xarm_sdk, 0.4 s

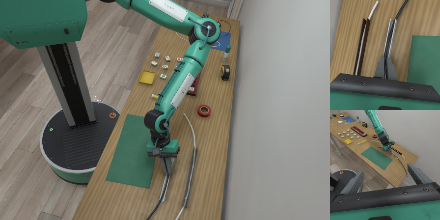R 578 -159 1224, -2 85 -53, 94 19 28, 110. L 643 316 833, 51 8 -85, -49 -79 -37, 5. Camera 978 116 1695, -56 26 -79, 34 94 8
right.set_servo_cartesian([577.7, -158.7, 1224.3, 152.0, -53.4, 124.7])
right.set_gripper_position(850)
left.set_servo_cartesian([642.5, 316.5, 833.5, -156.6, -21.4, -41.0])
left.set_gripper_position(42)

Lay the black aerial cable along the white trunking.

right.set_servo_cartesian([577.9, -158.3, 1224.2, 152.0, -53.3, 124.7])
left.set_servo_cartesian([577.7, 363.6, 834.6, -159.7, -27.6, -45.9])
left.set_gripper_position(3)
